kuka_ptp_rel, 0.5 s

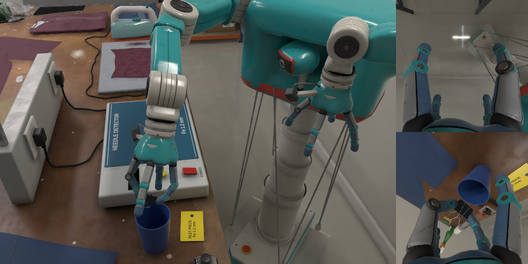R joints 96 23 -90 45 -86 56 109, 695 -70 154, 47 15 -87, -42 90 -7, 24, tips 0 -19 122, 76 0 122, 0 19 122, -76 0 122. L joints 105 57 -82 116 -69 84 -11, 378 148 219, 0 0 -100, 0 -100 0, 126, tips 0 73 123, 73 0 123, 0 -73 123, -73 0 123. Torso joints 478. Camera 1016 271 672, -65 -46 -61, -59 81 2

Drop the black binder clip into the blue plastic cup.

R: PTP_REL {A1 -2.86, A2 -2.82, A3 -0.76, A4 -3.07, A5 -1.02, A6 -2.70, A7 -0.45}
R: GRIP(9.1)
R: SET_middle({middle_x 0.0, middle_y 2.5, middle_z 0.9})
